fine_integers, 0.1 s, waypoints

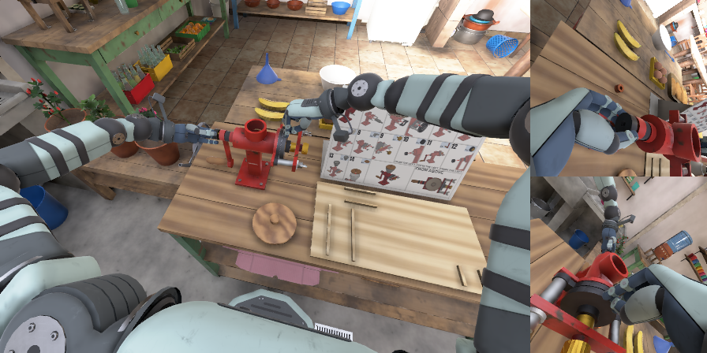R 542 49 220, 5 25 -97, 16 95 26, 0, tips 13 43 98, 24 42 106, 4 35 99, -8 34 51. L 537 266 170, 2 -100 0, -71 -1 71, 22, tips 15 -23 104, 18 -59 105, 3 -56 105, -11 -51 102. Base. Camera 122 18 607, 56 13 -82, 23 -97 0
54244,4867,22040,2629,30788,4029,0,1326,4294,9801,2369,4238,10562,402,3475,9883,-837,3421,5127,53722,26626,17049,14918,-6032,6255,2186,1455,-2315,10447,1756,-5893,10541,325,-5629,10530,-1065,-5135,10205,0,0,0

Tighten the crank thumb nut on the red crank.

54326,4895,21262,2687,30812,3889,89,638,3913,10026,2590,4502,10615,403,4156,10304,-839,3422,5166,53936,26630,16960,14322,-7888,8099,723,1651,-5348,9130,1691,-3881,9865,399,-4615,10150,-1065,-5129,10207,-32,26,1
